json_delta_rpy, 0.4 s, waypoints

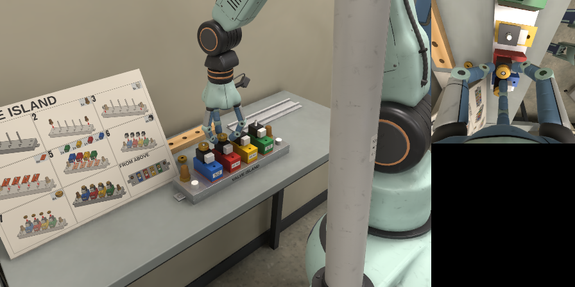R 359 63 118, 0 0 -100, -92 38 0, 35, tips 0 -25 147, 22 13 146, -22 13 147. Base. Camera -241 555 586, 66 -52 -54, -63 -77 -3

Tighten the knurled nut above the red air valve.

{"arm": {"position": {"x": -0.2, "y": -0.2, "z": 0.0}, "rotation": {"roll": 0.0, "pitch": 0.0, "yaw": 20.9}, "grip": 0.16, "thumb": {"thumb_x": 0.0, "thumb_y": 6.1, "thumb_z": 0.0}, "index": {"index_x": -4.0, "index_y": -2.0, "index_z": 0.0}, "middle": {"middle_x": 5.0, "middle_y": -3.0, "middle_z": 0.0}}, "base": {"forward": 0.5, "left": -0.3, "turn_left": 0.0}}
